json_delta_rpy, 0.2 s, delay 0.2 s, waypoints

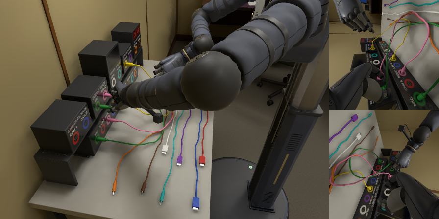R 446 18 180, 70 -28 -66, 37 93 0, 12, tips 15 28 124, 15 66 126, 6 44 74, -10 41 66, -21 40 59. L 572 206 163, 75 0 -66, -1 100 -1, 10, tips 16 -29 125, 15 -64 125, 7 -43 70, -10 -41 61, -22 -39 56. Base. Camera 265 830 673, 15 -77 -61, -98 -19 0

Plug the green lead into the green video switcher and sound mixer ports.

{"right": {"position": {"x": -0.7, "y": -0.4, "z": 0.7}, "rotation": {"roll": 0.4, "pitch": 0.5, "yaw": -0.6}, "thumb": {"thumb_x": -0.1, "thumb_y": -0.3, "thumb_z": 0.0}, "index": {"index_x": 0.2, "index_y": -0.1, "index_z": 0.0}, "middle": {"middle_x": 0.0, "middle_y": 0.0, "middle_z": 0.1}, "ring": {"ring_x": 0.0, "ring_y": 0.0, "ring_z": -0.5}, "little": {"little_x": -0.5, "little_y": 0.1, "little_z": -1.6}}, "left": {"position": {"x": 1.4, "y": -0.6, "z": -0.2}, "grip": 0.04, "thumb": {"thumb_x": -0.4, "thumb_y": -5.4, "thumb_z": 0.0}, "index": {"index_x": 0.2, "index_y": 4.2, "index_z": 0.0}, "middle": {"middle_x": -1.0, "middle_y": -0.6, "middle_z": 3.5}, "ring": {"ring_x": 0.0, "ring_y": 1.2, "ring_z": 5.4}, "little": {"little_x": 0.6, "little_y": 0.0, "little_z": 3.9}}}
